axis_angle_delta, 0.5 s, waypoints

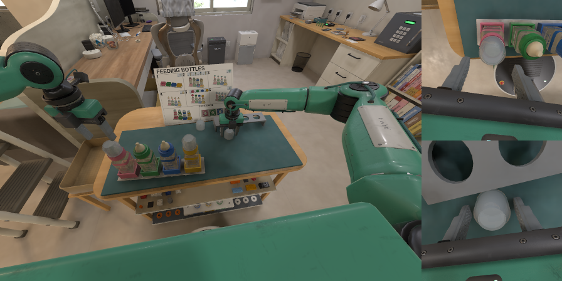R 618 -186 738, 1 0 -100, -6 -100 0, 67. L 476 285 956, 0 0 -100, -22 -98 0, 67. Base. Camera 131 -11 1284, 64 -10 -76, -15 -99 0

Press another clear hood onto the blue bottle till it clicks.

right position: 0.0 0.0 0.1; rotation: -0.47 0.88 0.12 0.1; gripper: 4.0
left position: 0.0 6.5 -0.9; rotation: -0.36 0.93 -0.07 0.1; gripper: 6.1
base: 0.0 0.0 0.0
